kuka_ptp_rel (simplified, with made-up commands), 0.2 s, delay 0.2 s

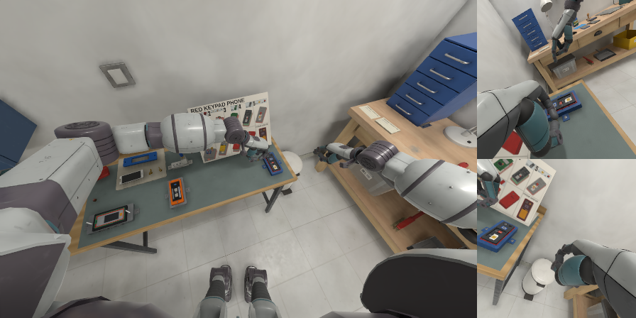R joints 14 71 -29 113 44 -44 31, 544 -413 95, -1 0 -100, 98 18 -1, 0, tips 44 96 117, 40 136 150, 7 50 80. L joints 71 32 -92 100 64 -41 9, 569 -81 79, -9 -4 -100, -44 90 1, 0, tips 24 -45 133, 27 -69 136, 9 -54 88. Torso joints 560. Base. Head 2 56. Camera 111 3 758, 56 2 -83, 3 -100 0

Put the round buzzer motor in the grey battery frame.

R: PTP_REL {A1 0.00, A2 -0.02, A3 0.00, A4 0.05, A5 -0.06, A6 -0.06, A7 0.04}
R: GRIP(0.5)
L: PTP_REL {A1 -0.20, A2 -4.02, A3 0.39, A4 -5.62, A5 1.86, A6 0.38, A7 -2.46}
